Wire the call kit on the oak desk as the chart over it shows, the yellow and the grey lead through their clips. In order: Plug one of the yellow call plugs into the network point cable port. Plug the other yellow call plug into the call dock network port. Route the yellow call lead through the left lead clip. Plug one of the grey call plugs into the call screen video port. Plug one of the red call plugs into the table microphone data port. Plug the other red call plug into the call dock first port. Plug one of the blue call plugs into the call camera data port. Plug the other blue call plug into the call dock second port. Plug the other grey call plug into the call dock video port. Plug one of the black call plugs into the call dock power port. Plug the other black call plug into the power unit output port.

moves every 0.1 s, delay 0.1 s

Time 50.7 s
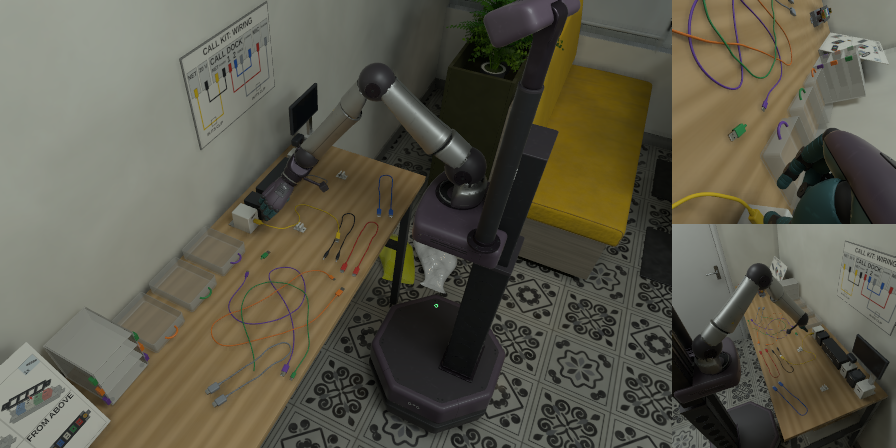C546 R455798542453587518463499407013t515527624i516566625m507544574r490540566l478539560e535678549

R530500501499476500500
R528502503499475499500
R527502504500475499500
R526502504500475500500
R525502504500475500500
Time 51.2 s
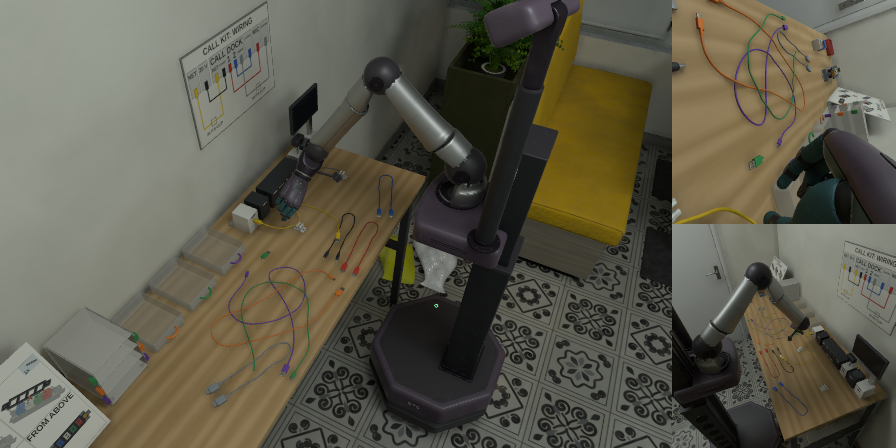C546 R466798541450586502494498400013t515527624i516566625m507544574r490540566l478539560e536679552

R525502505499475500500
R524502505500475499500
R524501504500475499500
R524501503500475499500
R524502503500475499500
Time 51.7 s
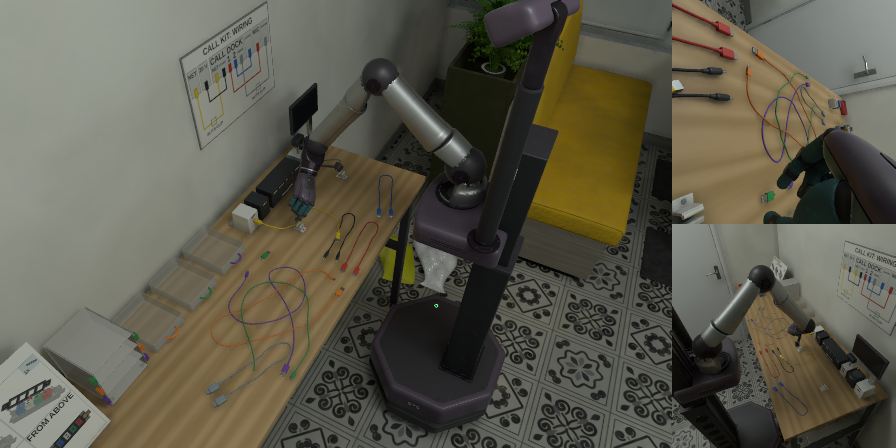C546 R475798542452586485528498404013t515527624i516566625m507544574r490540566l478539560e535681554

R523502504500475500500
R523501503500475500500
R523501503500475500500
R524502503500475500500
R523502503500475500500
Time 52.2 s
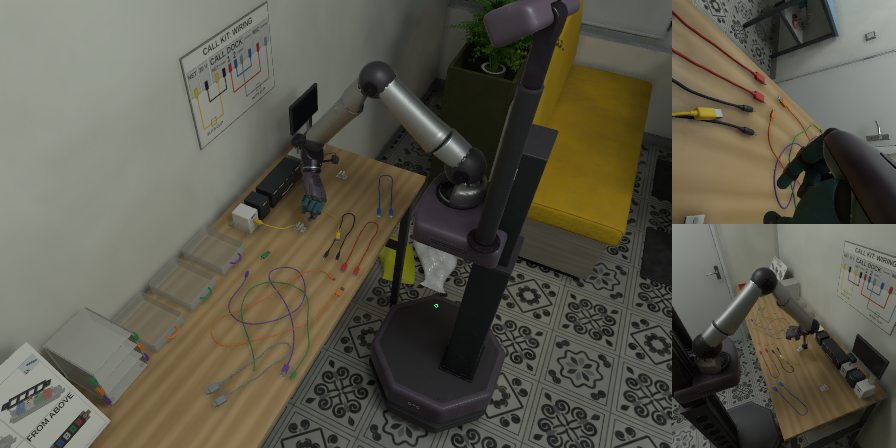C546 R484799543460586470558498419013t515527624i516566625m507544574r490540566l478539560e533684554

R523502503500475500500e495506501
R524501503500475499500
R524502503500475499500
R525504503500475499500e492506491
R525508502500475500500e489508484
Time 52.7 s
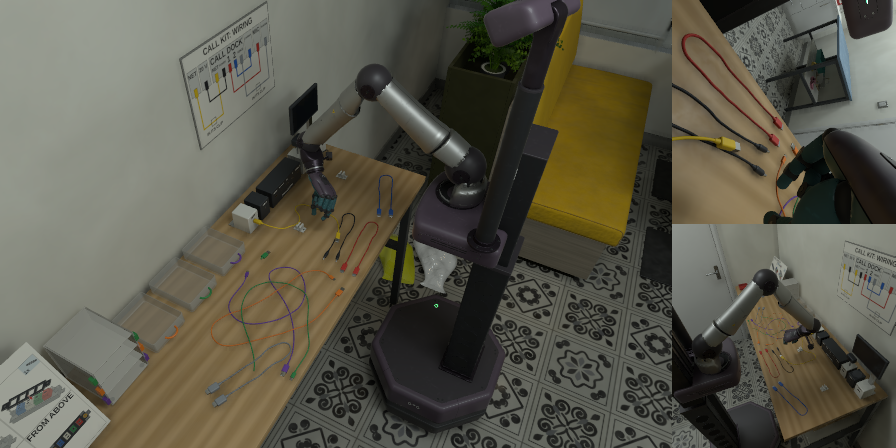C546 R494800544473586458582498443013t515527624i516566625m507544574r490540566l478539560e531685553

R526512501500475500500e486510477
R527517500500475500500e482513471
R527521500500476500500e480517467
R524523500500479500500e481518468
R519520500500483500500e484518471
